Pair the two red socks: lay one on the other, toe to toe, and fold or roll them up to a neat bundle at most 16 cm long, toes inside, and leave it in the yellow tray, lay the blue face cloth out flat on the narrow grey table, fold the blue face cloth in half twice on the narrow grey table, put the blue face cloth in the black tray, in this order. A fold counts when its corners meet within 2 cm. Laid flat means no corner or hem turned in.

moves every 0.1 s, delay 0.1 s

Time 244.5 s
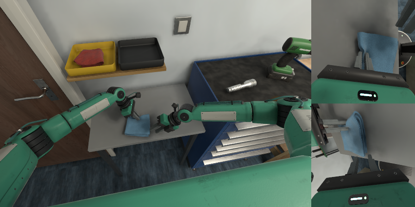C551 R497671343430571496571570504030e617597318 L476679367544589492498492400009e398610296

R513496498 L501490492503498501500
R524494497 L501480488507496501500
R531492495500500500503 L503471485509493500500e474492489
R536491493501499499500 L505461483508488499500
R536489491503499497508 L509453482506482498500
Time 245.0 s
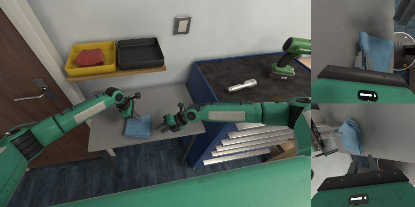C551 R506669342430571497571570504033e625593313 L477672362543590503504501400008e389609292

R537489488505499495500e525478484 L512445482503475496500
R535488486505498493508 L515440482500471494500
R532489486505498493500 L517437484499469493500
R528490487505499493500 L520436487499469492500
R519493490504499495500 L524438494500472492500
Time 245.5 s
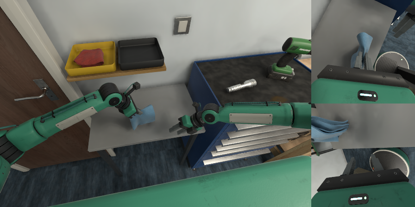C551 R525664336437577501577563511049e639582304 L484642354543586527548503412008e381605289

R511496494 L528439501501474492500
R504498498 L531440507501476492500
R501499499 L533440510501478492500
L534440510501479493500
L533440511501478493500e547477534
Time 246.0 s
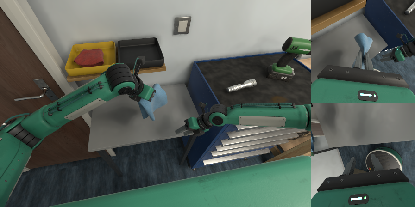C551 R531662334440580503580559514049e642579300 L499610355538580546582494443008e396602301

L533444517501478493500e550472532
L532449525501479494500
L531456535500480495500
L530461544499481495500
L527467549498482496500
